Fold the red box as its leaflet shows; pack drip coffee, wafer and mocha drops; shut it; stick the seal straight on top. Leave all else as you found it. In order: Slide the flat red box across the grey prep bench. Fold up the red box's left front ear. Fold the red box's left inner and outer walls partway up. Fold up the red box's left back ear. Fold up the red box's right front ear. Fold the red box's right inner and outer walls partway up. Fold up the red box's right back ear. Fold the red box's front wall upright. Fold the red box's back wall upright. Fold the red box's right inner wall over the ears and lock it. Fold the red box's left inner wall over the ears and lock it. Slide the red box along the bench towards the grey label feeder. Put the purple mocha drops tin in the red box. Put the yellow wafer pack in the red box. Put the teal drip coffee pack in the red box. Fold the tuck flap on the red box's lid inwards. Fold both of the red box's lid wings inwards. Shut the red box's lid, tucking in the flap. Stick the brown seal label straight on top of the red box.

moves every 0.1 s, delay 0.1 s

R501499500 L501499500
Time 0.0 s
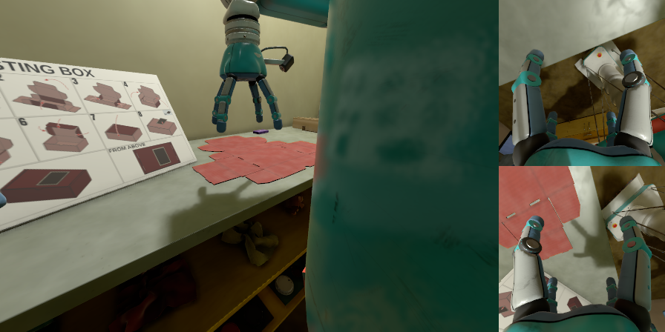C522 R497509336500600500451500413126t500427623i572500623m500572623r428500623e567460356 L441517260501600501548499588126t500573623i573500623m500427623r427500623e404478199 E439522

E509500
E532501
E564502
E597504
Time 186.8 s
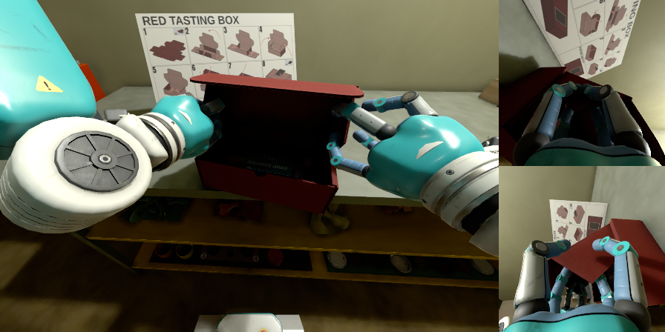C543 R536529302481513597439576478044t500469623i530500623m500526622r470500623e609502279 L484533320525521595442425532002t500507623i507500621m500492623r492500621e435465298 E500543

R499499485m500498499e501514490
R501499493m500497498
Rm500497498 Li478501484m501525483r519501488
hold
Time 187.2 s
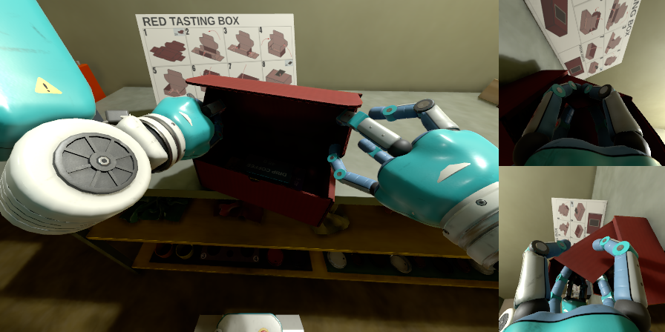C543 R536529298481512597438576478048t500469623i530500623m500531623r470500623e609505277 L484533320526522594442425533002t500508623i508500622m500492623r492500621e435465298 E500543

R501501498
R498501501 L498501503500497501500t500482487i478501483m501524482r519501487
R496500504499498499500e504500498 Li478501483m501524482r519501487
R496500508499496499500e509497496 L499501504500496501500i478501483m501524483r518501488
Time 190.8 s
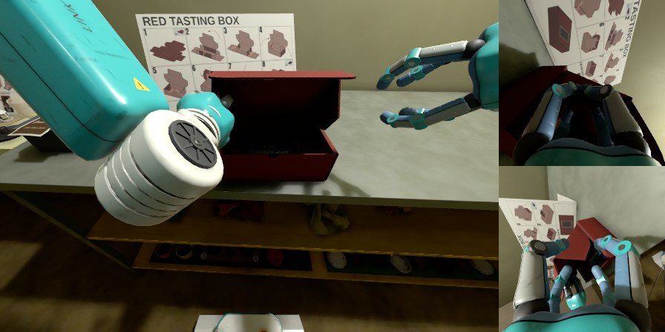C543 R556522314464563569452551429052t500467623i532500623m500532623r467500623e619430273 L485533325500521598436425517002t500507623i507500621m500492624r492500621e439471298 E500543

R502488509482505494500e479463492 Lt501482488i478504483m503522485r517504489
R502487509481505494500t500498500i503500500m500503500r498500500e482468490 Lt501482488i478504483m503522485r517504489
R501488506484504496500i502500500m500502500r498500500e484476493 Lt501482488i478504483m503522485r517504489
R499491505487504497500e484482498 Lt501482488i478504483m503522485r517504489
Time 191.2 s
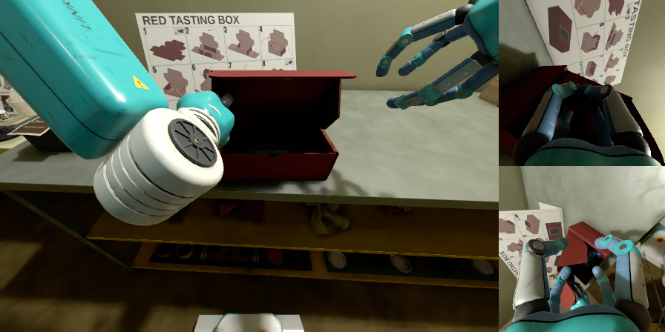C543 R557517317474581553450535421057t500465623i535500623m500535623r465500623e611417269 L485533325500521598436425517002t500507623i507500621m500492623r492500621e439471298 E500543

R500493504488504497500e484486500 Lt501482488i478504483m503522485r517504489
R500493504488503497500e484487500 Lt501482488i478504483m503522486r517504489
R500492504488503497500e484489501 Lt501482488i478504483m503522486r517504489
R498492504488504496500t500496500i504500500m500504500r496500500e484491502 Lt501482487i478504482m503522485r517504489
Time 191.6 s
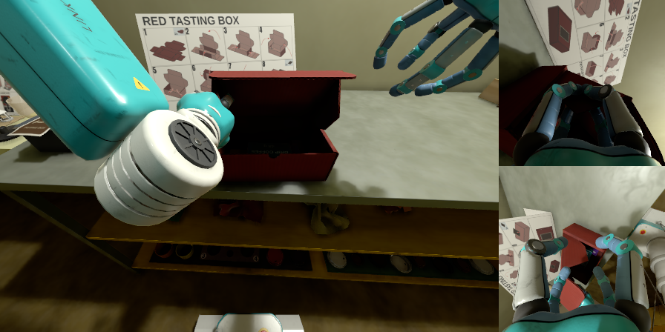C543 R556514319479590539447524419058t500464623i536500623m500536623r464500623e604411269 L485533325500521598436425517002t500507623i507500621m500492624r492500621e439471298 E500543

R495492503488504496500e488497504 Lt501482487i478504482m503522485r517504489
R493492503487503497500i504500500m500504500 Lt501482487i478504482m503522485r517504489
R494493503487503497500 Lt501482488i478504483m503522486r517504490
R494493503487503497500e506515511 Lt501482488i478504482m503522486r517504489
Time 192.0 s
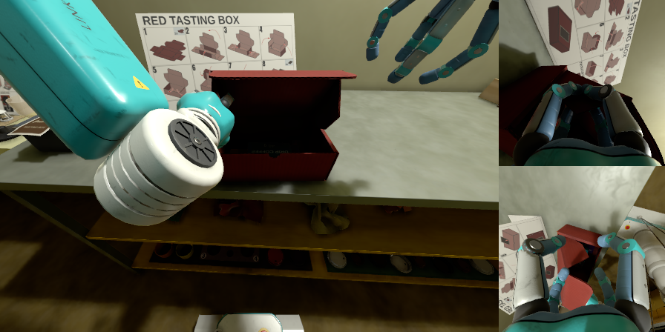C543 R554511321486596524444512418065t500461623i539500623m500539623r461500623e602412271 L485533325500521598436425517002t500507622i507500621m500492624r492500621e439471298 E500543

R488490504484504496500t500494500i506500500m500506500r494500500e501520518 Lt501482488i478504482m503521486r517504489
R481486507477507494500e485523527 Lt501482488i478504482m503521486r517504489
R473487507473507493500t500492500i508500500m500508500r492500500 Lt501482488i478504482m503521486r516504489
R467491506474506493500 Lt501482488i478504482m503521486r516505489
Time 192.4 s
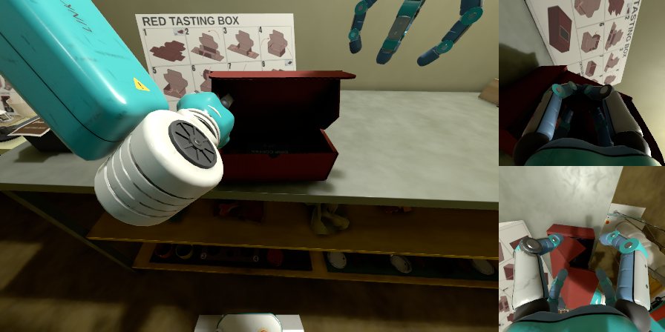C543 R546506323494600493437491423076t500455623i545500623m500545623r456500623e596421282 L485533325501521598436425517002t500507622i507500621m500492624r492500621e439471298 E500543

R464497505479506494500e459527530 Lt501482488i478504482m503521486r516505489
R463503503484505496500r498500500 Lt501482487i478504482m503521486r516505489
R462508503488503497500 Lt501482487i478504482m503521486r516505489
R460510503490503497500 Lt501482487i478504482m503521486r516505489
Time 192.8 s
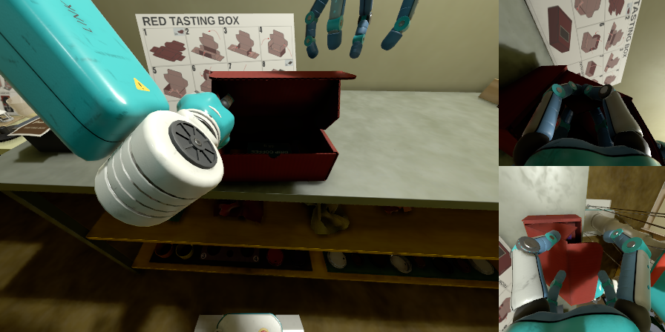C543 R530508324500594467431476432083t500452623i548500623m500548623r452500623e578433293 L485533325500521598436425517002t500507622i507500621m500492624r492500621e439471298 E500543

R468509502493502498500e470528512 Lt501482488i478504483m503521487r516505490
R486504500497501499500e489517506 Lt501482488i478504483m503521487r516505490
Lt501482488i477504483m504521487r516505490
R501498500 Lt501482488i477504482m504521487r516505490
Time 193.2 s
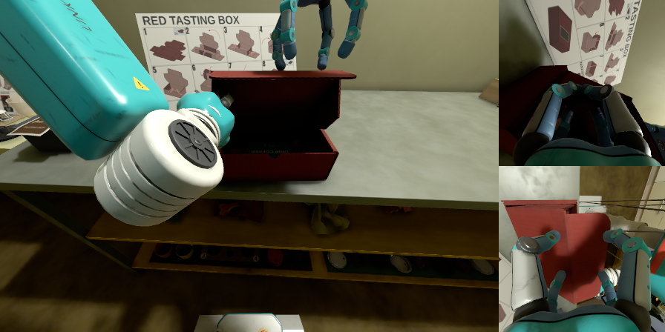C543 R522510324501592460429473435083t500452623i548500623m500548623r452500623e570440296 L485533325500521598436425517002t500507622i507500621m500492624r492500621e439471298 E500543

Lt501482488i477504482m504521487r516505490
Lt501482488i477504482m504521487r516505490
R498503501 Lt501490494i488502492m502511494r508503495
R493511503500499500500 Lt500500499i499500500m500501500r501500500
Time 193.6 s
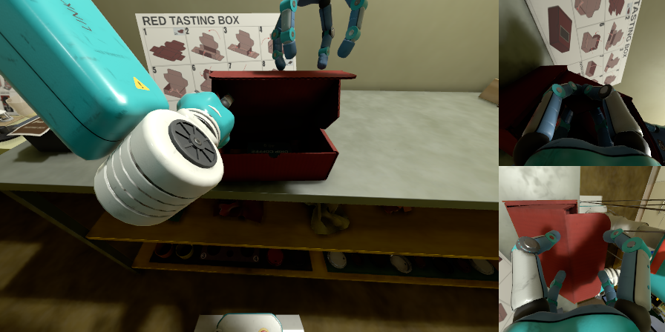C543 R521511325501592461429473435083t500452623i548500623m500548623r452500623e570441296 L485533325500521598436425517002t500507623i507500621m500492624r492500621e439471298 E500543

R491515503 Lt500502500i502500500m500499500r498500500
R495512501501499500500 Lt500503500i503500500m500497500r497500500
R499506500 Lt500503500i504500500m500496500r496500500
R501502499 Lt500509500i509500500m500489499r490500501
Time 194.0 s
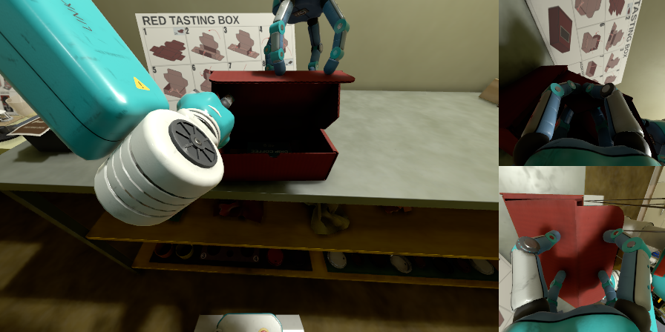C543 R519516326501592461430473434084t500452623i548500623m500549623r452500623e567445297 L485533325500522598436425517008t500511623i510500621m500489624r490500621e439471298 E500543

Lt500515500i517500501m500483499r484500502
R500500499 Lt500514500i513500502r488500502
Lt500507500i508500501m500492500r493500501
Rm500498500 Li502500501m500498500
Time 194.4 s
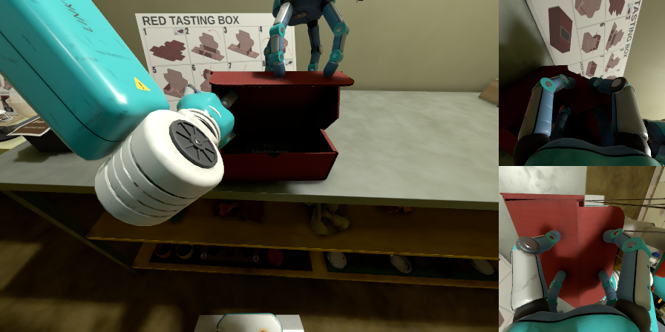C543 R519516326501592461430473434084t500452623i548500623m500549623r452500623e567445297 L485533325500522598436425517037t500525623i524500623m500475623r477500623e439471298 E500543

L500498492498499500500t500499500m500501500
Rr500500501 L501498479494499500500
L501498470490500500500
L501497468489500499500
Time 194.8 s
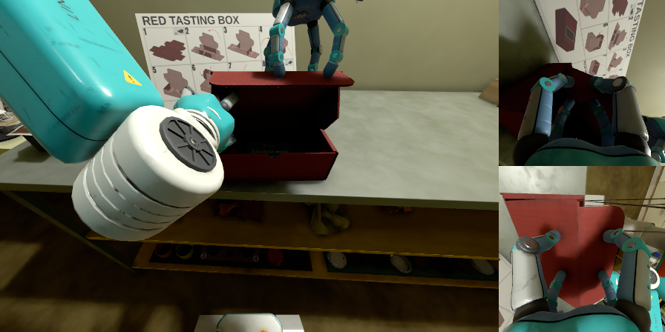C543 R519516326501592461430473434084t500452623i548500623m500549623r451500623e567445297 L485533317500530595436426523035t500524623i524500623m500476623r476500623e438471298 E500543

Rm500498500 L501497475492500499500
L501498488
Rm500497500
L500499499
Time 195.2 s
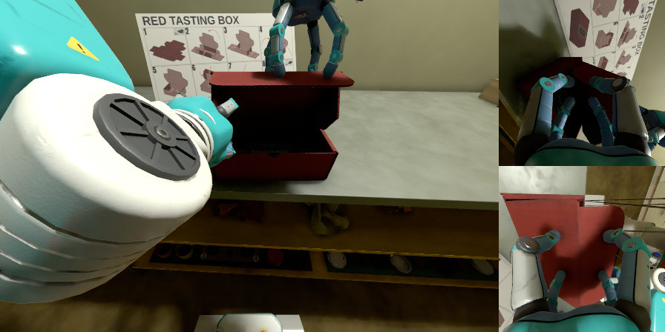C543 R519516326501592462430473434084t500452623i548500623m500549623r451500624e567445297 L485533311500537593436429528035t500524623i524500623m500476623r476500623e438472298 E500543

Rr501500500
L504505495498499499500t500496500i495500500m500504500r504500500
L512517489494497496500e510516497
L517524488492496495500t500496500i495500500m500504500
Rr501500499 L517523492493497496500t500496500i496500500m500504500r504500500
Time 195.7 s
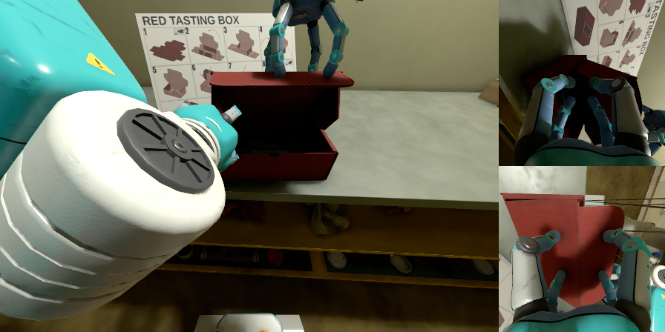C543 R519516326501592461430473434083t500452623i548500623m500548623r451500624e567445297 L489538308499542591432433530029t500521623i520500623m500478623r479500623e441478297 E500543

Rm500498501 L512518498495498497500t500498499i496500498m500503499r503500499
L507513503t500492496i488500494m500512495r512500495
L504509504t500498499i496500499m500503499r503500499
L502508502t500493497i489500495m500511495r510500495
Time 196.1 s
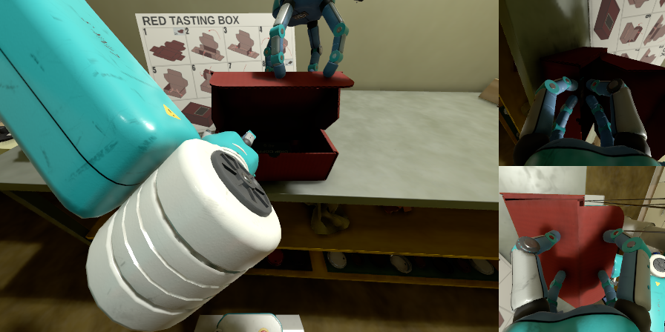C543 R519516326501592461430473434083t500452623i548500623m500548624r452500623e567445297 L493546308498547588429437532017t500515621i513500620m500485621r486500621e443483295 E500543

L500507500t500489495i485500492m500515492r515500492
Rm500499500 L499507500t500488494i484500491m500516491r516500491
Rr501500501 L499508499t500494498i495500498m500505498r510500496
Rr501500501 Lt500500501i501500501m500497502r502500499
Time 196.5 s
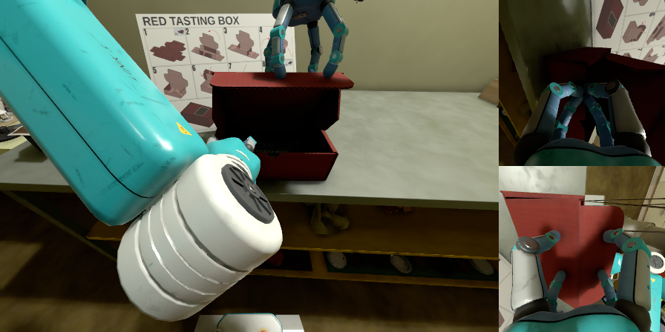C543 R519516326501592462430474434082t500452623i548500623m500547624r451500622e567445297 L494548309498546589429437531004t500511619i506500618m500494617r488500619e444484295 E500543

Rm500500499 Lt500502501i503500502m500494503r500500501
hold
Rm500501499 Lm500497501
hold
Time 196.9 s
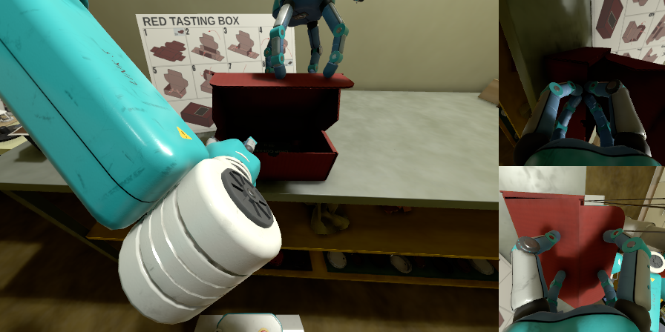C543 R519516326501592462430474434082t500452623i548500623m500547623r452500623e567445297 L494548309498546589429437531012t500515621i509500619m500489620r486500620e444485295 E500543

Rm500501500 L499507500
hold
R500500499502500500500
R500503497510502500500e509484496
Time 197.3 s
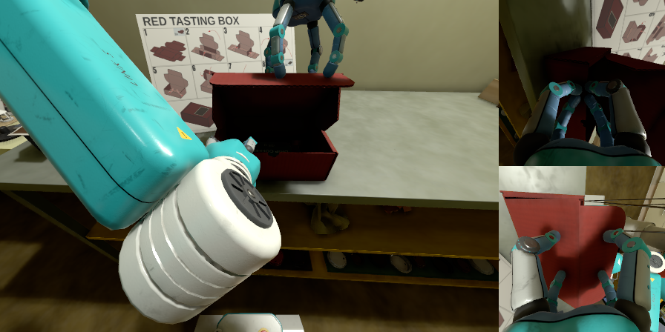C543 R519516326501592462430474434083t500452623i548500623m500548623r452500623e568444297 L494548309498546589429437531013t500515621i509500620m500488620r486500620e444485295 E500543

R500506496516503500500
R501508497519502499500
R501510499519501499500e503478492
R500512500518500499500m500500501r499500500e498481493
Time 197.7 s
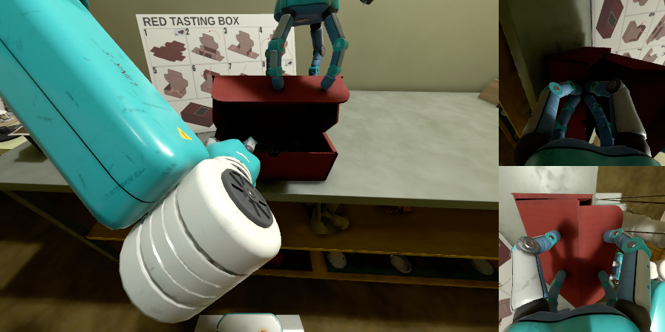C543 R519520325501599485428490432084t500452623i548500623m500549623r452500623e571435294 L494548309498546589429437531014t500515621i509500620m500488620r485500620e444485295 E500543

R500514501515500499500e495487495
R500515502511500500500e493493497
R500514503508500500500m500498501 Lt500497500i499500500m500502500r507500498
R500513504505500500500
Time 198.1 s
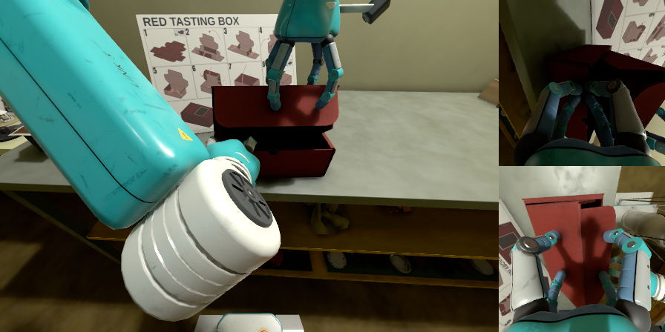C543 R519525325501600505428504431086t500452623i548500623m500551623r452500623e569431293 L494548309498545589429437531013t500515621i509500620m500488620r484500622e444485295 E500543

R500511504503501499500m500496500
Rm500495500 Li501500500m500500499r506500498
Lt500498499i501500500
Rm500494500 Lm500499500
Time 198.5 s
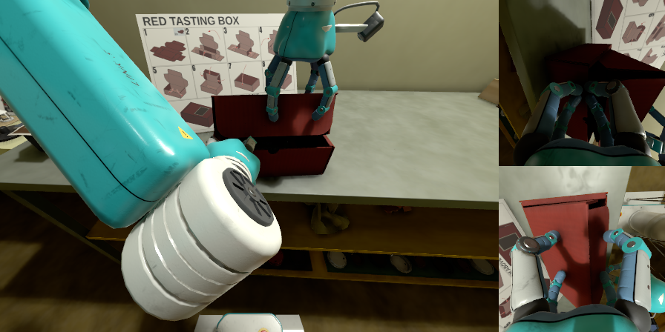C543 R519529326501600508428506431086t500452623i548500623m500551623r452500623e568432293 L494548309498545589429437531011t500515621i509500620m500490619r483500622e444485295 E500543

Lr506500497
R500503502503500500500m500493500
R500509503511500499500
R500514502516500499500m500492500e480491495
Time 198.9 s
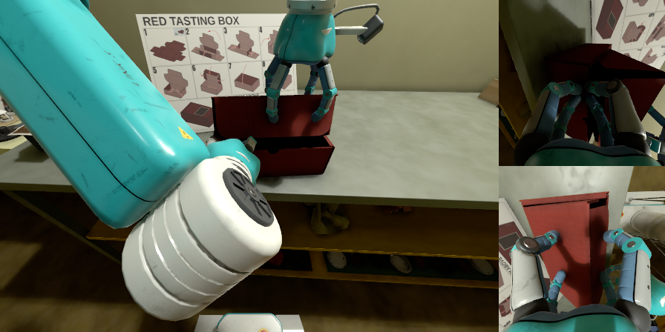C543 R519531326501599515428511431086t500452623i548500623m500551623r452500623e566430292 L494548309498545589429437531012t500515621i509500620m500489620r483500622e444485295 E500543

R500515500514500499500e483496497
R501514500511500499500m500492500e487502500
R501513499509500499500e488505501
R501511498507501499500e490505501
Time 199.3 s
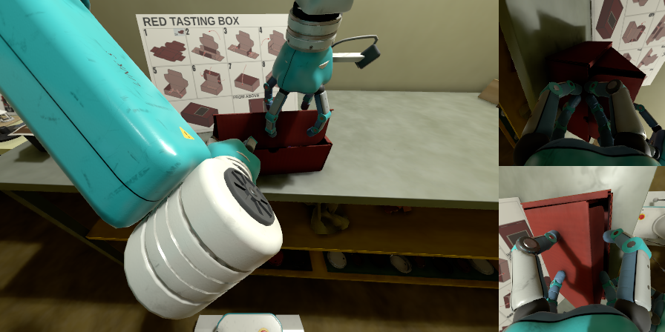C543 R519537325501595531429523433085t500452623i548500623m500550623r452500623e560430292 L494548309498546589429437531012t500514621i509500620m500489620r482500623e444485295 E500543

R501506500504501500500m500492501
hold
Rr501500500
Rm500492500
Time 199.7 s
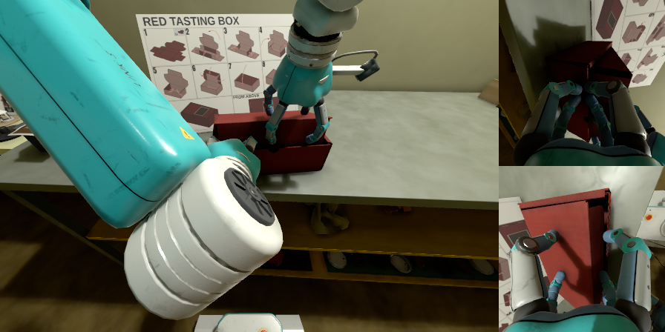C543 R519538324500594534429524434085t500451623i548500623m500549623r451500623e559430292 L494548309498546589429437531012t500514621i509500620m500489620r482500623e444485295 E500543

R500500503500500499500t500498500i503500500m500495500r498500500
R499502505497497499500e511511506
R499504506494494499500t500495500i505500500m500498500r495500500e519517509 L498503497
R500505507492494500500t500495500m500499500r496500500 L497495495
R499505505491495499500t500494500i504500500m500500501r495500500 L490488489498502501500r505500498
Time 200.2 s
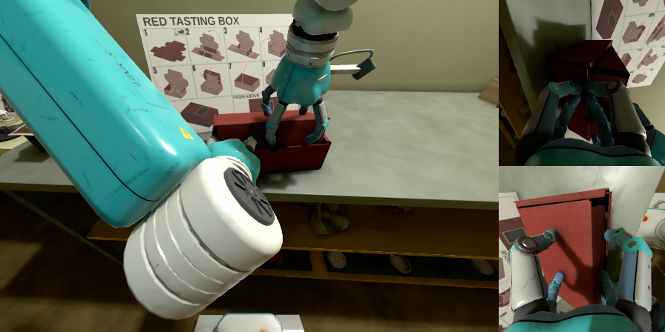C543 R518539325499596529434521428090t500448623i551500623m500551623r447500623e565435294 L493548309498546589429437531011t500514620i509500620m500489620r482500623e443484295 E500543

R499506501490497498500t500495500m500500501 L476485481499503503500t500501500r501500499
R500506497489498499500t500496500i503500500m500503500 L463487481500504508500t500510501i512500502m500490502r489500502
R500506497489499499500t500499500m500504499r499500500 L453492492501507514500t500513502i516500503m500486503r487500502e480479506
R501505498489500498500t500501500m500504499 L447496502501510518500i515500503m500486503e476472506
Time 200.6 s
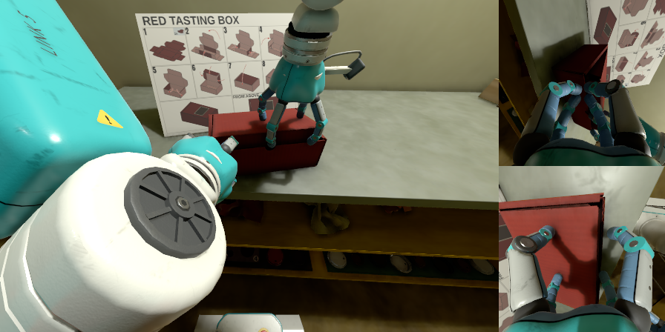C543 R518541325498599515437511423096t500442623i555500623m500552624r442500623e569441296 L482543302499547588437431536019t500518621i513500620m500485621r482500622e436478297 E500543

R500505499489501498500t500502500r501500500 L445498506500511520500t500506502i510500502r494500501e475471504
R500504499490501498500r502500501 L445499506500511520500t500503501m500495501e477472502
R501503499490500498500r502500501 L445499506500511519500e480473500
R500502499491500499500m500501500r503500501 L445499506500511519500i502500500r499500500e469478498
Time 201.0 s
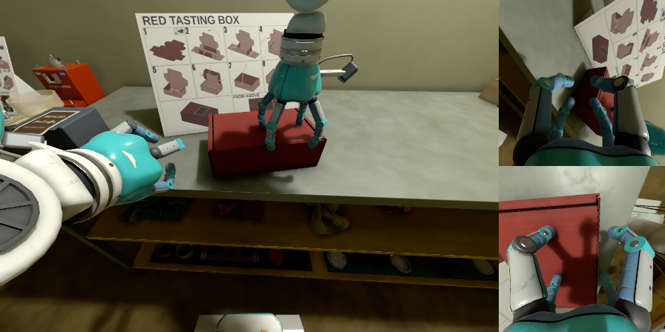C543 R518543325501600501437501423098t500444623i555500623m500555623r441500623e570447298 L458543304500546589466417544039t500526623i526500623m500474623r474500623e426465298 E500543

Rr504500501 L446499506500511520500e449488492
L445499507500511520500e424495480
Rr505500501 L445500506500511519500e409497466
L445499505501511519500e411494453
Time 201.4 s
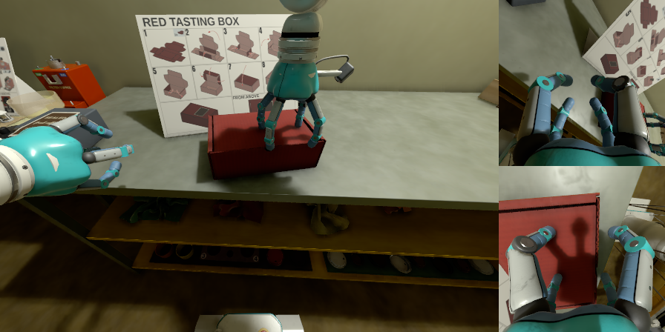C543 R518544325500600496437497423098t500444623i555500623m500555623r442500622e570449298 L434543307501547588499412547040t500527623i527500623m500473623r473500623e396461290 E500543

Rr505500502 L446498506501511520500e423490445
L446498507501511520500e439488443
Rr506500502 L445498507501512520500e453486444
L445499506500512520500e463485446
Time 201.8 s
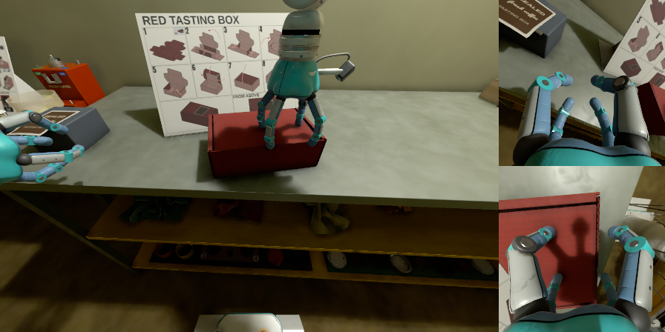C543 R518543325500600497436497423098t500444623i555500623m500555623r443500623e570449298 L410543310502546589533416543040t500527623i527500623m500473623r473500623e369456266 E500543

R502504497 L445498506500511520500e471489448
Rr506500501 L446498506500511519500e477494450
L446499506500511519500e482496455
Rr507500501 L454499505500510517500e488500465
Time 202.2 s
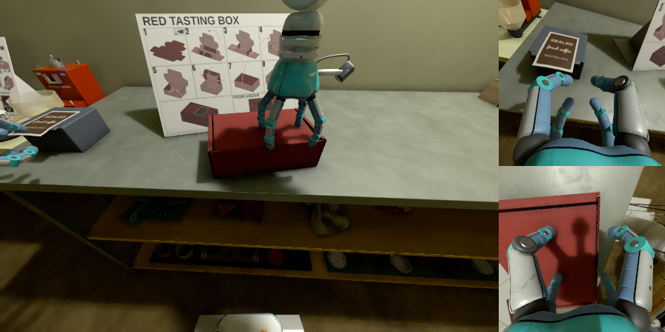C543 R518543325500600497436497423098t500444623i555500623m500555623r443500623e570448298 L386543313503547588563430535040t500527623i527500623m500473623r473500623e358452244 E500543

L475499503500505509500e495501484
L493499501
Rr507500502
hold
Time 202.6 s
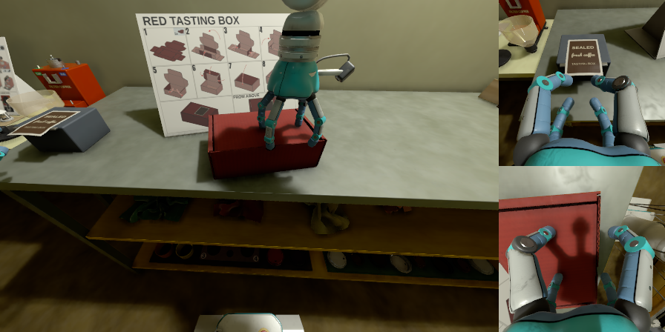C543 R518543325500600497437497423098t500444623i555500623m500555623r444500623e570448298 L377543314503547588573439530040t500527623i527500623m500473623r473500623e357452240 E500543

hold
Rr507500501
Rr508500501 L502499501
hold
hold
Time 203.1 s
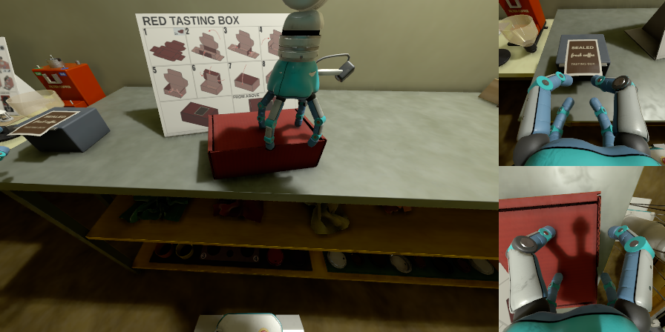C543 R518543325500600497437497423098t500444623i555500623m500555623r444500623e570448298 L377543315503547588573438530040t500527623i527500623m500473623r473500623e357453240 E500543

hold
R502485498 L502506510e502508511
R504468500498499499500t500504500i496500500m500496500r508500500 L503513519500499500500e503516518
R511468512499499505500t500512500i488500500m500488500r510500499 L503511520e503515516
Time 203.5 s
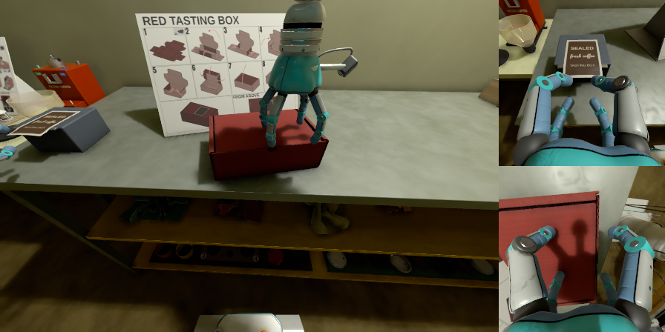C543 R519537325500600496437497422097t500445623i555500623m500555623r450500624e572445297 L378546319503547588572438531040t500527623i527500623m500473623r473500623e358456244 E500543

R523482521499499511500r510500499 L502505517500499500500e501512507
R532494528499499516500t500509500i488500500m500488500r512500500 L503501516e501510505
R535501532499499518500t500505500i488500500m500488500r511500500 L501499515t500496500i496500500m500504500r504500500e501506505
R534502533500499518500t500504500i488500500m500489500r505500500 L500498509t500495500i490500500m500505500r505500500e500502502
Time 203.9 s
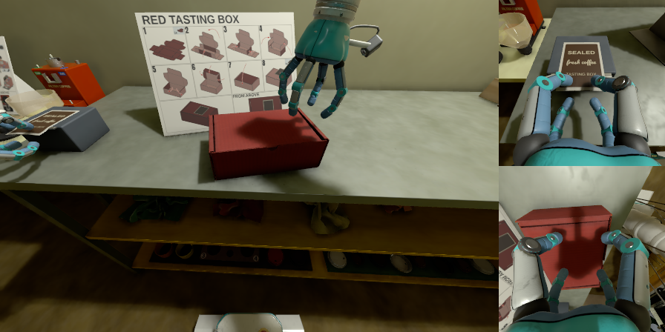C543 R530533337479598494441483421072t500457623i542500623m500541623r462500623e590450295 L379547326502547588572438531039t500526623i527500623m500474623r473500623e358460247 E500543

R532503531501499517500t500508500i495500500m500495500r505500500 L500498502t500495500i493500500r505500500e500503500
R531503528501498516500i495500500m500495500 Lt500495500m500505500r505500500
R528502526501498515500t500504499i494500498m500493498r508500498 L500497499t500495500i496500500m500505500r505500500
R517501516501499509500t500503500i497500500m500497500r501500500 Lt500499500i499500500m500501500r501500500
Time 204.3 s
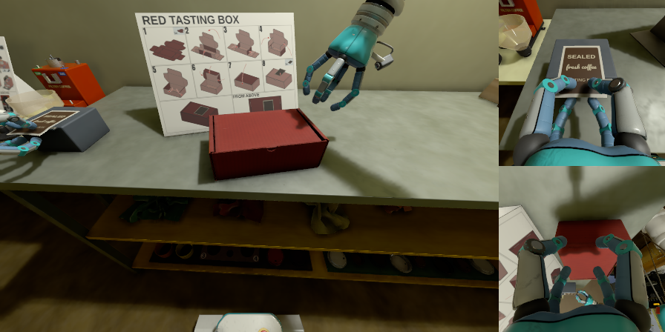C543 R543534350457590494448470420057t500464623i534500623m500534623r467500623e601462293 L378547327502547588572438532027t500520623i520500623m500479623r479500623e358460246 E500543

R506500504500500503500t500504500i495500499m500495499r505500499 Lt500495498i492500497m500507497r507500497
Rt500510498i488500497m500488497r512500497 Lt500498500i499500500m500502500r503500500
Rt500501500i498500500m500499500r501500500 Lt500495498i493500497m500507497r507500497
Rt500499501i504500501m500504501r495500501 Lt500499501i500500501m500500501r500500501
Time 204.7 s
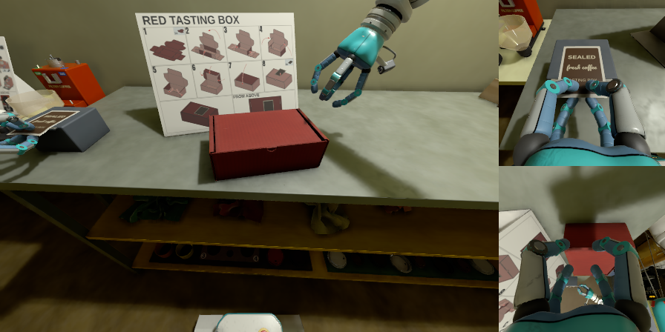C543 R545534351454589494449468420042t500470622i525500621m500525621r475500621e601464293 L378547327502547588572438531019t500516622i515500622m500484622r484500622e358460246 E500543

R500499500r492500502 Lt500497501i497500501m500503501r503500501
Lm500501502
Lt500496501i497500501m500503501r503500501
Lt500495500i496500500m500505500r505500500
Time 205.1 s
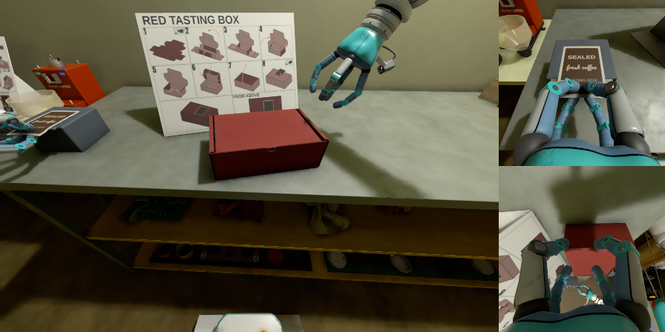C543 R545534351454589494449468420052t500467624i532500623m500532623r468500623e601464293 L379547327502547588572438531014t500513623i513500623m500486623r486500623e358460246 E500543

Lt500494500i495500500m500505500r505500500
Lt500494500i495500500m500505500r505500500
Lt500498500i500500499m500506500r506500500
Lt500496498i495500498m500505498r505500498
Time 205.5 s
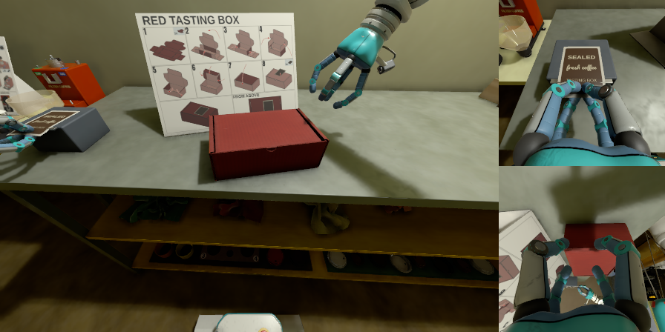C543 R545534351454589494449468420053t500467624i533500623m500533623r468500623e601464293 L379546327502547588572438531006t500509625i511500624m500489624r489500624e358460246 E500543

Lt500490494i487500492m500513492r513500492
Lt500484490i479500487m500520486r519500486
Lt500483489i477500485m500521485r521500485
Lt500485490m500519487
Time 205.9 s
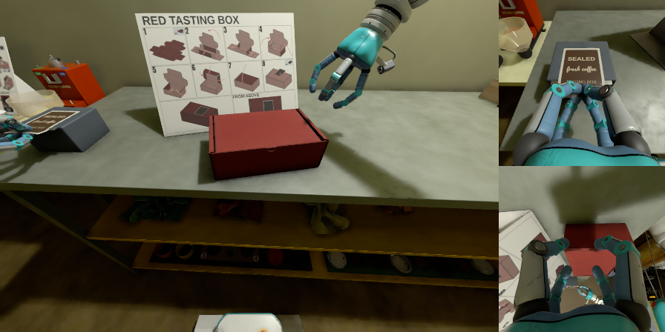C543 R545534351454589494449468420053t500467624i533500623m500533623r468500623e601464293 L378546327502547589572438531000t500507623i508500622m500493622r493500622e358460246 E500543

hold
Lr518500488
hold
L500501498
L500497498
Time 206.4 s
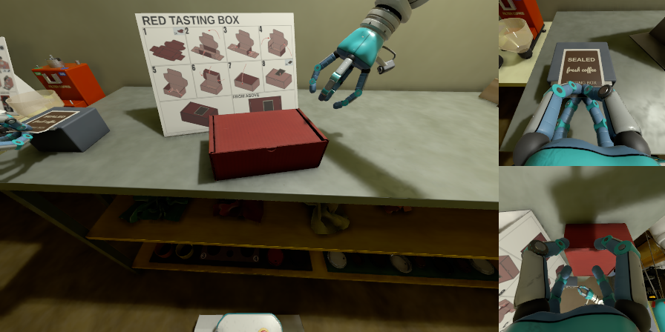C543 R545534351454589494449468420053t500467624i533500623m500533623r468500623e601464293 L378546327502546589572438531000t500506622i508500622m500493622r493500622e358460246 E500543

L500493499
L500489499
L500485500t500488493i484500490m500515491r515500491
L500484501t500490493i486500491m500513492r513500492
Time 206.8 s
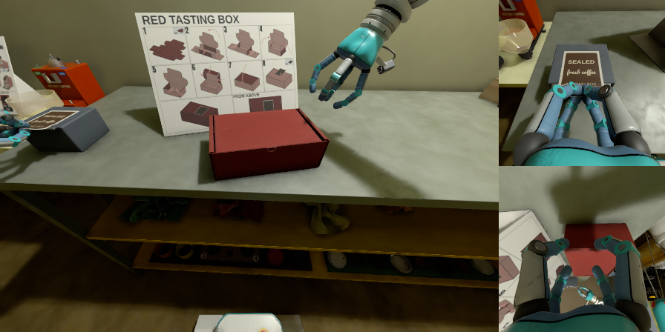C543 R545534351454589494449468420053t500467624i533500623m500533623r468500623e601464293 L379543328502547588572438531000t500506622i506500622m500493622r494500622e358457244 E500543

L500482502t500488492i484500489m500515490r515500490
L500479503t500486491i482500487m500517488r518500488
L501474503i481500486m500519487r519500486
L501472501t500488492i484500489m500515490r515500490
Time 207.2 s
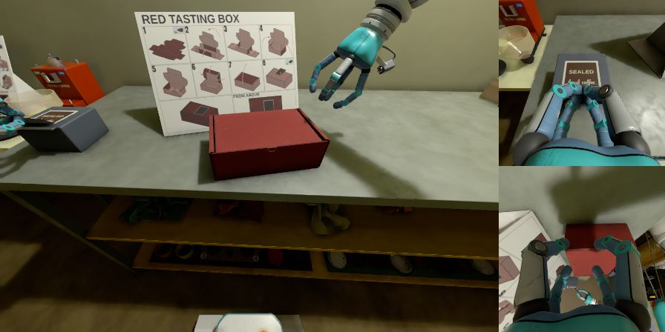C543 R545534351454589494449468420053t500467624i533500623m500533623r468500623e601464293 L379536330502548588572438532000t500506622i506500622m500493622r493500622e357453241 E500543

L501472503t500491494i487500492m500512493r512500492
L501471503r512500493
L504472502
L514478501500499500500m499512493
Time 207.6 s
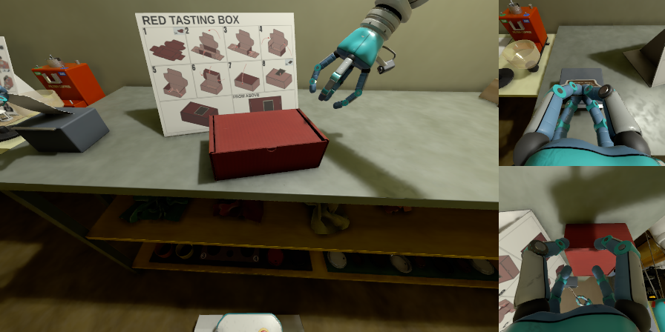C543 R545534351454589494449468420053t500467624i533500623m500533623r468500623e601464293 L379524332502547588572438532000t500506622i506500622m500493622r493500622e357448236 E500543

L526485501m499512493
L536492501500498500500e505496518
L543497500e509498529
L546499500501498500500
